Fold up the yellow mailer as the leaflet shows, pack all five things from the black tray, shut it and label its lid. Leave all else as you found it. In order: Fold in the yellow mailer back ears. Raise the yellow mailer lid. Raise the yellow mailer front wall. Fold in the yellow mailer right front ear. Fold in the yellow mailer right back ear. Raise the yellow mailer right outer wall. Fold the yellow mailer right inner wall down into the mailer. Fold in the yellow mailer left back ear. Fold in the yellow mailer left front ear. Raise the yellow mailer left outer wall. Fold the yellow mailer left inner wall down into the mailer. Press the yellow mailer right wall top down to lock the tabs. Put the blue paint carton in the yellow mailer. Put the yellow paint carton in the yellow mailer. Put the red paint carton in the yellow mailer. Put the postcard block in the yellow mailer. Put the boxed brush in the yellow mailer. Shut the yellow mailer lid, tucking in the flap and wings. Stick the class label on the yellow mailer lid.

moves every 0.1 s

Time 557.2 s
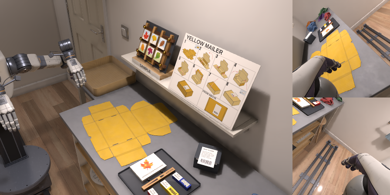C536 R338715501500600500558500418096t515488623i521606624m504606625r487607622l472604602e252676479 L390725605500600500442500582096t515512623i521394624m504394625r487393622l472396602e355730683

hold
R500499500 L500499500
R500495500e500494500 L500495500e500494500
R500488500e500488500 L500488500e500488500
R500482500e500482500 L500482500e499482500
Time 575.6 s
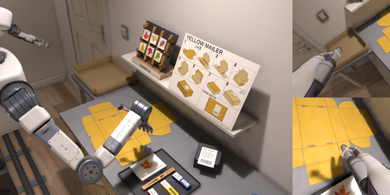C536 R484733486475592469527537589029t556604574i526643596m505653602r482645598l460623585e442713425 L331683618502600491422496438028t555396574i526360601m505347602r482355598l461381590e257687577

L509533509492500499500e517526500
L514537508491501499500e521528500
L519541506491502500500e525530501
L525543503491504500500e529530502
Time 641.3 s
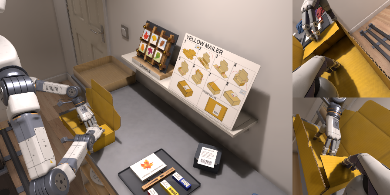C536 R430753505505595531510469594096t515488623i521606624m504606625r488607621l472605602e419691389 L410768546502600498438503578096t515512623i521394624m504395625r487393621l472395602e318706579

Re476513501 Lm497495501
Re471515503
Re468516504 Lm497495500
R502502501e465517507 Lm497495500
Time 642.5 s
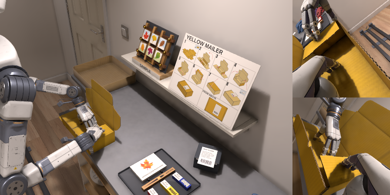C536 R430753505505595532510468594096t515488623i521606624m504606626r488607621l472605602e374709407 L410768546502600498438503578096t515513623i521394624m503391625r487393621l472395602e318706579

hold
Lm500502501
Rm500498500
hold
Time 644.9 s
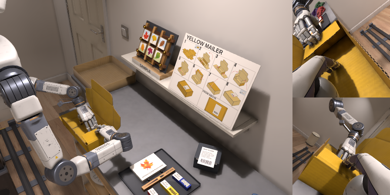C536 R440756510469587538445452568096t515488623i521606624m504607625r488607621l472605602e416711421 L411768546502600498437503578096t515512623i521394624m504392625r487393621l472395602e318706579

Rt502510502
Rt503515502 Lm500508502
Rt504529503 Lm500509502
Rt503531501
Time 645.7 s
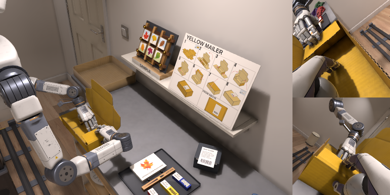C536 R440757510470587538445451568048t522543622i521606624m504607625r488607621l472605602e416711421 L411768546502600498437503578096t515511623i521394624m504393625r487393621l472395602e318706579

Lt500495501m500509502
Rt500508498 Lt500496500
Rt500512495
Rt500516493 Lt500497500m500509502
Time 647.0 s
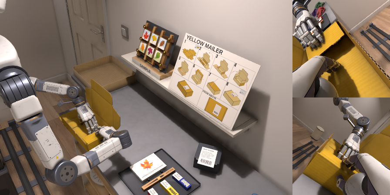C536 R441759509477593529442463572038t519555617i522607623m504609625r488607621l472605602e418710420 L411768546502600498437503578096t515510623i521394624m504396626r487393621l472395602e318706579

R498513505486500489500
R498514505487500489500 Lm501504501
R498511504491501492500 Lm501503502
hold
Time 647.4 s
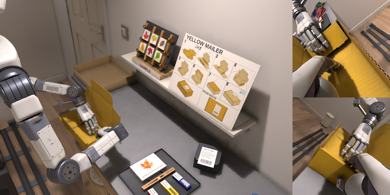C536 R441763509489598514438482577039t519554618i522607623m504608625r488607621l472605602e419709421 L411768546502600498437503578096t515510623i521394624m504396626r487393621l472395602e318706579

R498504502498500499500 Lm500503501
R499503502 Lm500502501
hold
hold
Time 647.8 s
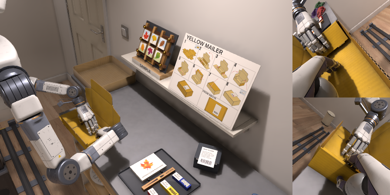C536 R441763509490599513438484577039t519554618i521607623m504608625r488607621l472605602e419709421 L411768546502600498437503578096t515509623i521394624m504395626r487393621l472395602e318706579

Rt499495503i500493502m500492500r499494500 Lm500501501
Rt499493502i500492502m500486501r499486503
Rt499493502r498485502
Rt500496500i500496501r496485502 Lt501499500m500501501
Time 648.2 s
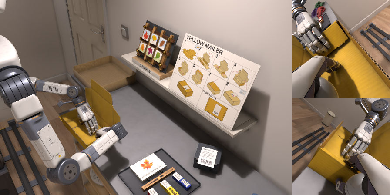C536 R441763510490599513438484577037t518548620i521600625m504598626r487596623l472605602e419710421 L411768546502600498437503578096t515509623i521394624m504395625r487393621l472395602e318706579

Rt501502498m500494500r497485501 Lm500501501
Rt500503499m500494500r496485500
Rt500503500r497485500 Lm500501501
Rt500505500r497485499
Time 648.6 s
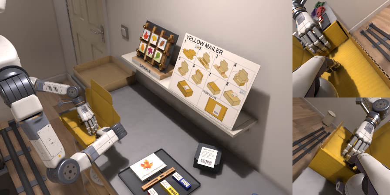C536 R440763510490599512438484577031t518548620i521599626m504591626r482585624l470604603e419710421 L411768546502600498437503578096t515509623i521394624m504394625r487393621l472395602e318706579

Rt501508498r499486498 Lm500500501
Rt502510496r501487498
Rt502511494
Rt501509495 Lt502499501
Rt500508496
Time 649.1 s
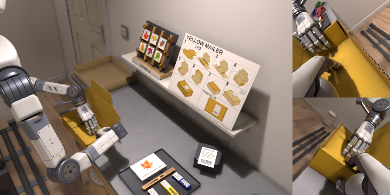C536 R441763509490599512437484576029t518551620i521599626m504590626r482581624l469604603e419710421 L411768546502600498437503578096t515509623i521394624m504395625r487393621l472395602e318706579

Lm500499501
hold
Rt498495502i500499500m500499499r502489498l503499500
R501500502499501500500t497484504i500495500m500496499r506495498l503497502
R500501503498501499500m500495499
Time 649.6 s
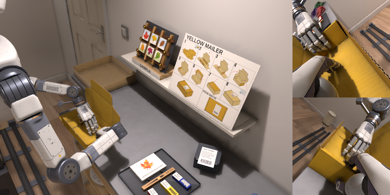C536 R441763510490599512437484576033t517545622i521597626m504589625r484580623l470602604e419710421 L411768546502600498437502578096t516508623i521394624m504394625r487393621l472395602e318706579

R499501503498501498500i500496500m500495500r504497499 Lm500499500
R497501502498501498500t499493501i500496500m500495500r501498499
R497500502497500498500t500495501i500496500m500495500l500499501
R497500503497500499500t500495500i500496500m500495500r500499499 Lm500498501
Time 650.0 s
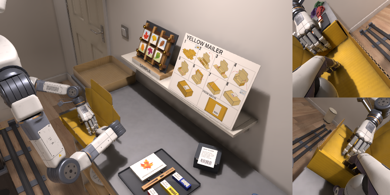C536 R440763511493599509438489577039t515532624i521591626m504582625r487580622l472601604e419710422 L411768546502600499437502578096t516508623i521394624m504394625r487393621l472395602e318706579

R498500504497500498500t500496500i500496500m500495500r501499500l500497501
R498501504t500497500i500496500m500501500l501496502
R499501503498500499500t500497500i500496500m500501500l500495502
Rt500497500i500496500l500495502
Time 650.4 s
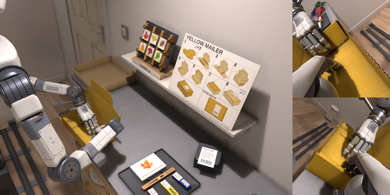C536 R439763512495600506437492578040t515528624i521586626m504581625r488579622l473595607e420710423 L411768546502600499437502578096t516508624i521394624m504394625r487393621l472395602e318706579

Rt500497500i500496500
Rt500497500i500496500l500492501
Ri500495500
Rt500498500i500495500l500495500
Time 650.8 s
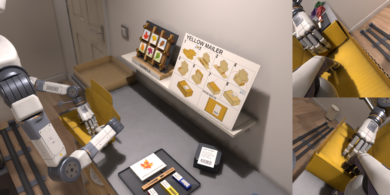C536 R439763512495600505437493578042t515525624i521581626m504581625r488579622l472585609e420710423 L411768546502600498437502578096t516508624i521394624m504394625r487393621l472395602e318706579

Rt501500500i500499500l500493500
Rt502513497i500493499m500496499r500498500
Rt503526492i499486498m500492499r500496499
Rt503530488i499483497m500491498r500495499 Lm499497500
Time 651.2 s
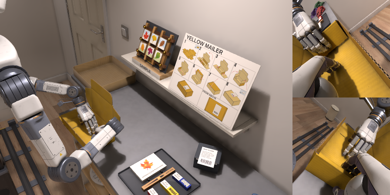C536 R439763512495600505437493578026t516536622i521577625m504578625r488577622l472579609e420710423 L411768546502600498437502578096t516508624i521394624m504394625r487393621l472395602e318706579

R501500500501500500500t502520492r500496499
R500499501502500501500t502520492i500486497m500493499r500497500l500495500
R500499501503500502500i500485497r500497500l500494500
R500499501503500503500t502520491i500484496m501493499r500497500
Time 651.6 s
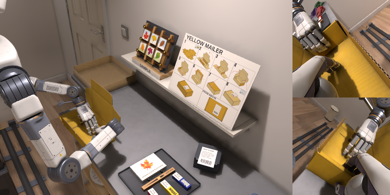C536 R439763511494600507438491578016t516541621i521572625m504572624r488573621l472574609e419710422 L411768546502600499437502578096t516508623i521394624m504394625r487393621l472395602e318706579

R500499502503500503500t502521490i500484496m501493498r500497500l500496500
R500499502503500502500m500493499r500497500
Rt502521490r500497500
R500499502501500501500t502522490r500497500l500498500 Lt501500500
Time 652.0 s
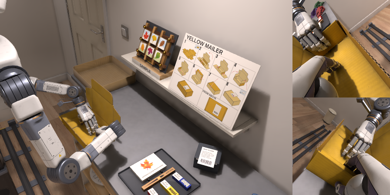C536 R439763511492599510438487577012t516542621i521568624m504569624r488570621l472571609e419710422 L411768546502600499437502578096t516508623i521394624m504394625r487393621l472395602e318706579

Ri499487497m500495499r500497500
Rt503522489i499486496m500494498l500498500
Rt503522489r500497499l500498500 Lm500496501
hold
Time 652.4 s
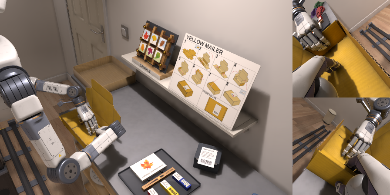C536 R439763511492599510438487577009t516543621i520566624m504567624r488568621l472568609e419710422 L411768546502600499437502578096t516508623i521394624m504394625r487393621l472395602e318706579

Rt503522489r500497500
Rt503522489r500498500l500499500 Lm499496501
R498501504499500499500t502518491i500490497m501497499
R498506505496500497500t502516493i500491498m501497500
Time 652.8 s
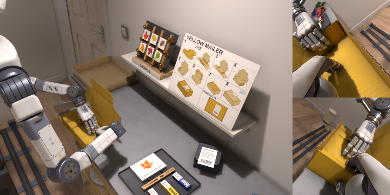C536 R440763511492599510438488577006t516544621i520565624m504566623r488566621l472567609e419710422 L411768546502600498437503578096t516508623i521394624m504394626r487393621l472395602e318706579

R497510505493500495500t502514494i500493498m500498500
R497513505492500494500t501513495i500494499m500499500 Lm499495500
R497514505494500495500t501512495
Ri500495499
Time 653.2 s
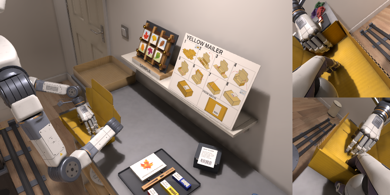C536 R439766511499600501437499578007t516543622i521564624m504566624r488566621l472567609e420710424 L410768546502600498437503578096t515508623i521394624m504394626r487393621l472395602e318706579

Rt501514494 Lm500495499
Ri500496499
hold
Rt501513495m500501500
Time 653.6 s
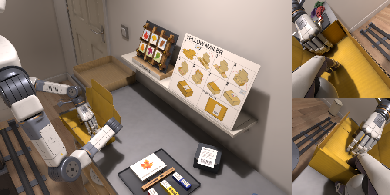C536 R439767511500600501438500578008t516542622i521564624m504566624r488566621l472567609e420710424 L410768546502600499437502578096t515508623i521394624m504393625r487393621l472395602e318706579

Ri500496499
hold
Rm500498500 Lt502500500
Ri500497499
Rt501509496i500498499m500499500
Rt501507497i500499500m500501500 Lm499497500
Rt501506498i500501500
Rt500505498r500500501
Rt500504499
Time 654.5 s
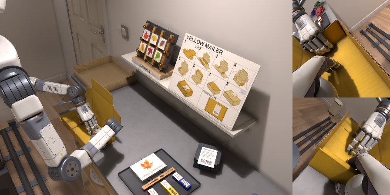C536 R439767512500600500437500578010t516541622i521566624m504566624r488566621l472567609e420710424 L410768546501600499437502578096t515508623i521394624m504393625r487393621l472395602e318706579

Ri500498500 Lm500497501
Rt500504499r500499500
Lm500498501
Rl501499500
Rr500499500
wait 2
Rr500499500
Lm499498501
R501501501
Rr500499500
hold
Lt502500499
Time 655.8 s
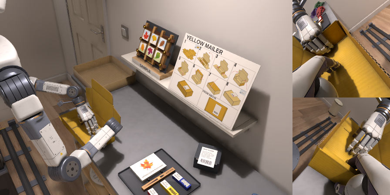C536 R439767512500600500437500578010t516540623i521564624m504567624r488564622l473566609e420710424 L410768546502600498437502578096t516508623i521394624m504393626r487393621l472395602e318706579

R501501501
Lt503499500
Lt505499501m499499500
Lt503498501
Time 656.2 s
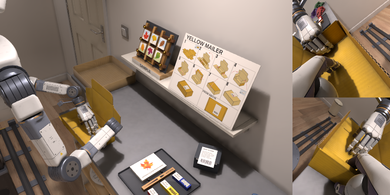C536 R439767512500600500437500578010t516540623i521564624m504567624r488564622l473566609e420710424 L410768546502600498438503578096t516509623i521394624m504393625r487393621l472395602e318706579

Rt500503499
Rt500501500
R500499501t500499500i500501500r500501500l500501500
R500495501m500498500
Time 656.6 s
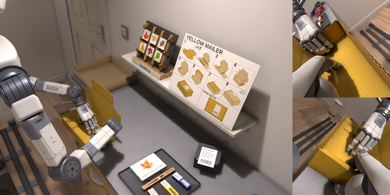C536 R439767512500600500437500578012t516539623i521565624m504566624r488564622l473566609e420710424 L410768546502600499438502578096t516509623i521394624m504393625r487393621l472395602e318706579

R500490502m500497500
R500486502i500497500m500497500
R500487501
R500492501 Lm500500501
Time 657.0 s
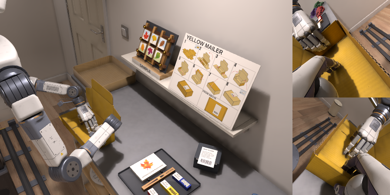C536 R439762512500600500437500578011t516537623i521563625m504563624r488565622l473567609e420710423 L411768546502600499438502578096t516509623i521394624m504393625r487393621l472395602e318706579

R501497501
Rt500503499
hold
Lm499500502
Rt500504499
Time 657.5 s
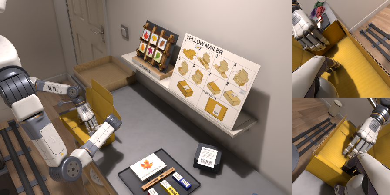C536 R439761512500600500437500578010t516537623i521562624m504563624r488565622l473567609e421710423 L411768546502600498438502578096t516509623i521394624m504393625r487393621l472395602e318706579

Rt499497501i500498501m500498501r500495500l500495500
Rt499495501r500494500
Ri500497501m500497501r500494500l500495500
Ri500495500m500496501r500494500l500495500 Lm499501501
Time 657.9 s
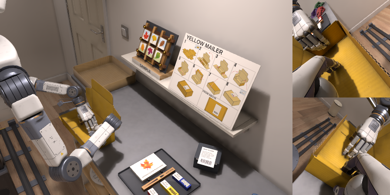C536 R439761512500600501437500578012t515533624i521560626m504561625r488560622l473562609e421710423 L411768546502600498438503578096t516509623i521394624m504393626r487393621l472395602e318706579

R501501500499500500500i500494499m500495500r500499499l500495500
Ri500499499m500495499r500500499l500495500 Lm499501500
Rt501503499i499497499m500499499r500498499l500496500
Rt501510497i499493498m500497498r500499500l500497500
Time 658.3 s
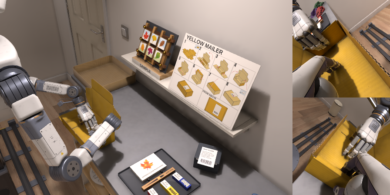C536 R438761512500600500437500578009t515534624i521558625m504559625r488558622l472557610e421710424 L411768546502600499438502578096t516509623i521394624m504393625r487393621l472395602e318706579

Rt502517495i499489497m500495498r500498499
Rt502517494i500488496m500495498r500497499
Rm500494498l501497499
Rt502516494i499488496 Lm500502501
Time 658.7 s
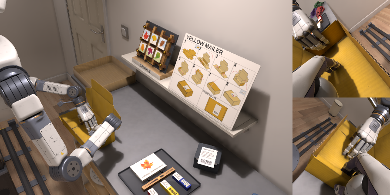C536 R439761512500600500437500578004t515537623i521556626m504557625r487557621l472556610e421710424 L411768546502600499438502578096t516509623i521394624m504393625r487393621l472395602e319706579

Rl501497499
Rt501516494
hold
Lm499502502
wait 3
R502505499 Lm500503501
R502510499
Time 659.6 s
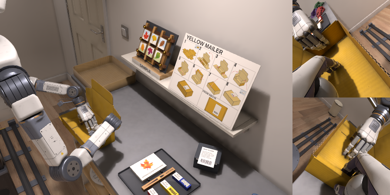C536 R439761512500600500437500578004t515537623i521556626m504556625r487557621l472556610e421710424 L411768546502600498438502578096t516509623i521394624m504393625r487393621l472395602e318706579

R502513499
R502516499
R502515499
hold
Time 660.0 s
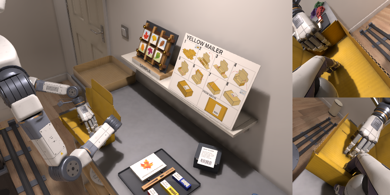C536 R439764513500600501437500578004t515537623i521555626m504556625r487557621l473555609e420710424 L411768546502600499438502578096t516509623i521394624m504393625r487393621l472395602e319706579

hold
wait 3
R501509499
R501510499
R501511498l499498500
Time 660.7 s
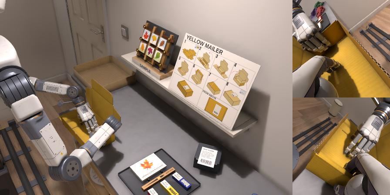C536 R439764513500600501437500578004t515536623i521555625m504556625r487556621l473555609e420710424 L411768546502600499438502578096t516509623i521394624m504393625r487393621l472395602e319706579

R502511498 Lm500504502
R502511498
Rl500497499
hold
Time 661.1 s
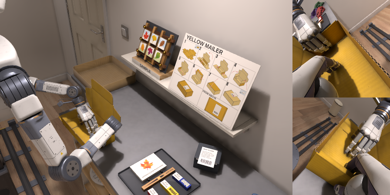C536 R439765513500600501437500578004t515536623i521555625m504556625r487556621l471555610e420710424 L411768546502600498438503578096t516509623i521394624m504393626r487393621l472395602e318706579

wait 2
Lm501504501
hold
Rt501513496i500492496m500498499l502497499
R501507498t501511497i500493497
Rt501510497
R501506498t501509497i500494498m500499500l501498499
Rr500499500
Rt500508497r501500500 Lm500504501
R501505498t500508498r501500500l500499500
Ri499495498
Rt501508498r499500500
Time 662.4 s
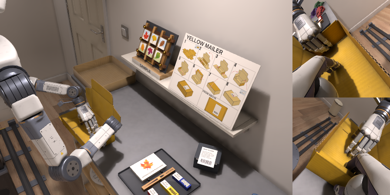C536 R439766513500600500437500578005t515536624i521556625m504557625r488557621l472555610e420710424 L411768546502600499437502578096t516509623i521394624m504393625r487393621l472395602e319706579

hold
Rl501498499
Rr500499500 Lm500505502
hold
hold
R501501500500500500500
hold
R501501500
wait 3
Lm499505502
hold
Rt501506498i500496499l500499500
Rt500502500i500499500m500499500l500499500
Rt500499500i500501500m500501500r500501500l500501500
R501501501t500497500i500503500m500503500r500504500l500502500
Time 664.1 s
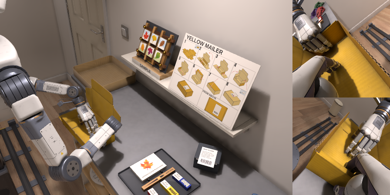C536 R439765513500600500437500578008t515534624i521557625m504557625r487557622l472556609e420710424 L411768546502600498438503578096t516509623i521394624m504394625r487393621l472395602e318706579

Rt500495500i500505500m500506500r500506500l500505500
Rt500493500i500508500m500508500r500508500l500510500 Lm500504501
Rt500496500m500506500l500507500
Rl501507500
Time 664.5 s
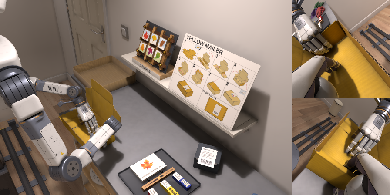C536 R439766513500600500437500578022t515528624i521565625m504565625r487565622l472565609e420710424 L411768546502600498438502578096t516509623i521394624m504394625r487393621l472395602e318706579

R500500500
R501497499
R501494498 Lt502498501
R501491499
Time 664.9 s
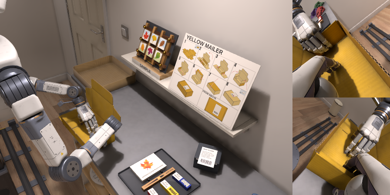C536 R439764512500600500437500578022t515528624i521565625m504566625r487566622l473568609e420710424 L411768546502600498438502578096t516509623i521394624m504394625r487393621l472395602e318706579

R501490500
R501493501
R501497501
hold
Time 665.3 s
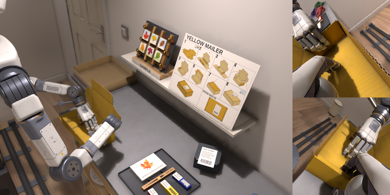C536 R439761512500600500437500578022t515528624i521565625m504566625r487566622l473568609e421709423 L411768546502600498438502578096t516509623i521394624m504394625r487393621l472395602e318706579

hold
Lt501498500
hold
Rt500504500i500495500m500495500r500495500l500495500
hold
Ri500495500m500495500r500495500l500494500
Rt500503501i500495500m500495500r500495500l500494500 Lm499504502
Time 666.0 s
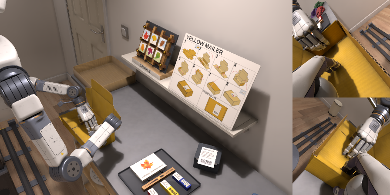C536 R439761512500600500437500578014t515532624i521561625m504561625r487561622l473563610e421709423 L411768546502600498438502578096t516509623i521394624m504394625r487393621l472395602e318706579

Ri500495500m500495500r500495500l500494500
Rt500504500i500499500m500497500r500495500l500494500 Lt502498501
Rt500506500m501501500r500500499l500494500
Rt500506500i500501500
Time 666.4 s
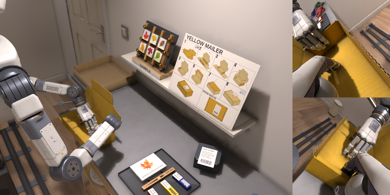C536 R439761512500600500437500578008t515535625i521558626m504558626r487557622l473556610e421709423 L411768546502600498438502578096t516509623i521394624m504394625r487393621l472395602e318706579

Rt501505499i500496499m500497499r500498499l500498499
Rt502515494i499491497m500494498r501499500l500497499 Lt502498500
Rt503524489i499486495m500491497r501498499
Rt503527487i499486494m501492496r501497499l501496499 Lm500504501
Ri499485494m501491496
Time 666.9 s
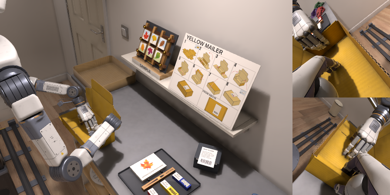C536 R439761512501600500437500577004t515538624i520556625m504557625r488557621l472556610e421709423 L411768546502600498438503578096t516509623i521394624m504393625r487393621l472395602e318706579

hold
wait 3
R502505500
R502509500
R501513500
